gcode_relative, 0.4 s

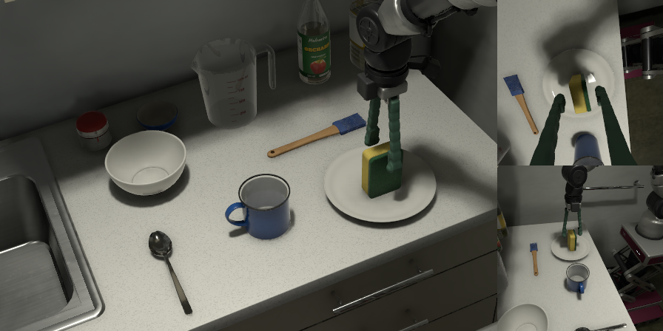R 506 24 99, 1 0 -100, -100 0 -1, 60. Camera -418 593 1055, 70 -24 -67, -40 -91 -8

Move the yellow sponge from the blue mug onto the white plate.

G91 G1 X-0.7 Y0.3 Z53.9 A-0.1 B0.1 C-0.1 S96.0
